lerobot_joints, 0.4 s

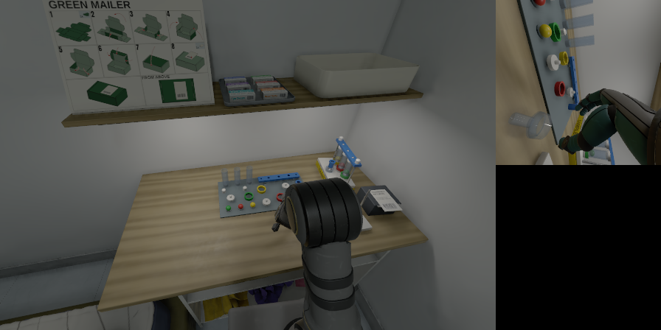R joints -17 22 -18 132 -144 32 122, 499 -90 83, 22 -59 -77, 98 15 16, 52, tips 13 7 105, 17 72 105, 3 72 105. Torso joints 527. Base. Camera 24 150 709, 76 -8 -64, -10 -99 0
{"j1.pos": -16.5, "j2.pos": 21.5, "j3.pos": -18.2, "j4.pos": 132.5, "j5.pos": -143.9, "j6.pos": 31.8, "j7.pos": 122.3, "grip.pos": 65, "thumb_x.pos": 12.6, "thumb_y.pos": 6.9, "thumb_z.pos": 104.6, "index_x.pos": 17.5, "index_y.pos": 72.0, "index_z.pos": 105.1, "middle_x.pos": 3.2, "middle_y.pos": 72.0, "middle_z.pos": 105.3, "t1.pos": 526.9, "forward.pos": 0.0, "left.pos": 0.0, "turn_left.pos": 0.0}

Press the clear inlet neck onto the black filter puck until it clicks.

{"j1.pos": -10.6, "j2.pos": 22.4, "j3.pos": -15.6, "j4.pos": 135.4, "j5.pos": -164.7, "j6.pos": 35.9, "j7.pos": 125.1, "grip.pos": 66, "thumb_x.pos": 12.7, "thumb_y.pos": 6.7, "thumb_z.pos": 104.6, "index_x.pos": 17.4, "index_y.pos": 72.2, "index_z.pos": 105.1, "middle_x.pos": 3.2, "middle_y.pos": 72.0, "middle_z.pos": 105.3, "t1.pos": 526.9, "forward.pos": 0.1, "left.pos": 0.1, "turn_left.pos": 0.0}
